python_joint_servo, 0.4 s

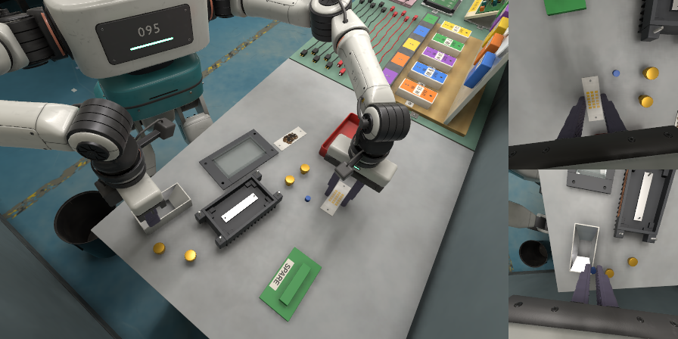R joints 114 35 -103 94 -71 89 -43, 475 -162 72, 0 0 -100, 99 16 0, 12. L joints 103 24 -110 52 -72 86 -44, 616 240 12, 1 0 -100, -94 -35 -1, 33. Torso joints 202. Base. Camera 763 -142 613, -43 34 -84, 53 85 7
right.servo_j([1.984, 0.610, -1.805, 1.645, -1.237, 1.558, -0.742])
right.gripper.move(0.012)
left.servo_j([1.802, 0.420, -1.927, 0.909, -1.248, 1.495, -0.775])
left.gripper.move(0.033)
torso.move(0.202)
base.move(0.000, 0.000, 0.000)

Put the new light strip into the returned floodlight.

right.gripper.move(0.000)
left.servo_j([1.867, 0.400, -1.902, 0.890, -1.231, 1.577, -0.776])
left.gripper.move(0.028)
